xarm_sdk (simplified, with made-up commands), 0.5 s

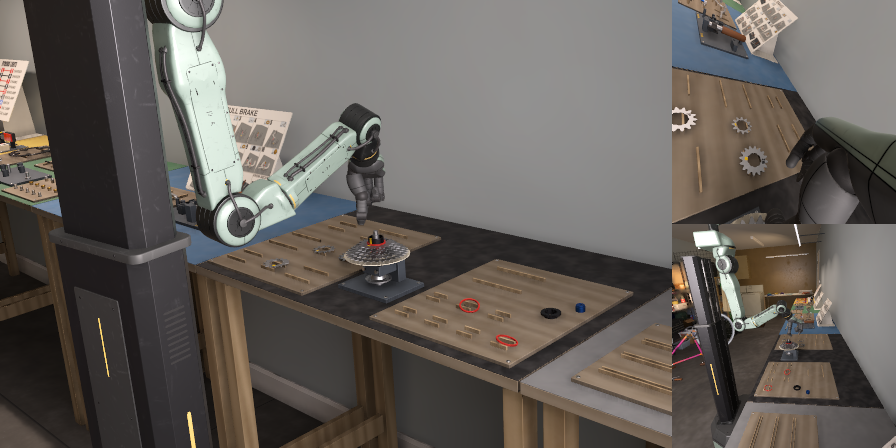R 513 0 132, -2 -1 -100, 82 57 -3, 38, tips 19 17 138, 20 96 140, 8 53 90, -13 48 80. Base. Camera -893 -1220 691, 70 65 -29, 66 -75 -8
arm.set_servo_cartesian([512.9, -0.4, 132.0, -178.6, -0.1, 125.1])
arm.set_gripper_position(281)
arm.move_thumb(18.9, 17.2, 138.2)
arm.move_index(19.7, 96.0, 139.8)
arm.move_middle(8.3, 52.8, 89.8)
arm.move_ring(-13.4, 48.4, 79.8)
base.move(0.0, 0.0, 0.0)

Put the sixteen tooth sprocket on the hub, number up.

arm.set_servo_cartesian([551.6, 64.9, 83.2, -180.0, 0.0, 126.8])
arm.set_gripper_position(286)
arm.move_thumb(19.9, 16.2, 138.2)
arm.move_index(19.3, 95.9, 139.9)
arm.move_middle(8.3, 52.8, 89.9)
arm.move_ring(-13.4, 48.8, 79.8)
